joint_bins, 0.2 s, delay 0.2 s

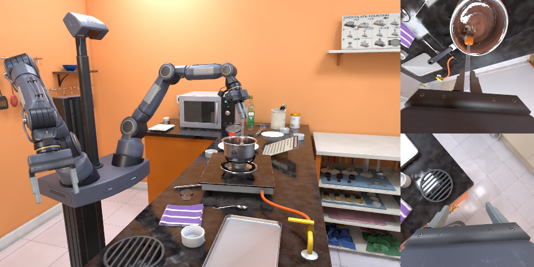R joints 33 -1 5 109 -20 38 0, 409 -445 1070, 40 -15 -91, -34 -94 0, 88. L joints 10 27 2 57 -9 70 152, 610 361 1183, 42 -12 -90, 27 96 0, 12. Torso joints 545. Base. Camera 1171 -870 1430, -53 81 -24, 84 54 -1

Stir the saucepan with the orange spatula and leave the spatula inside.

128 128 128 128 128 128 128 204 141 121 128 132 134 129 115 0 128 128 128 128
